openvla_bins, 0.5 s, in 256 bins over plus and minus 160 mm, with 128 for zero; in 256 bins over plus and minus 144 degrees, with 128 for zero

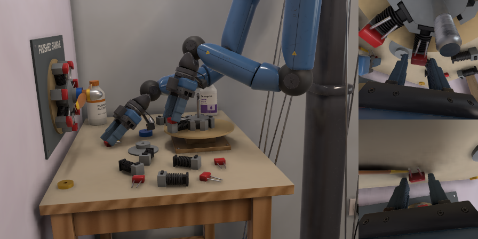R -238 66 1282, -61 75 -25, 56 18 -81, 40. L -23 -10 1195, -31 95 3, 52 20 -83, 41. Base. Camera 396, -4 -97 -25

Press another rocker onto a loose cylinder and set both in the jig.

131 115 127 139 132 112 120 160 119 102 129 114 122 121 128 128 128
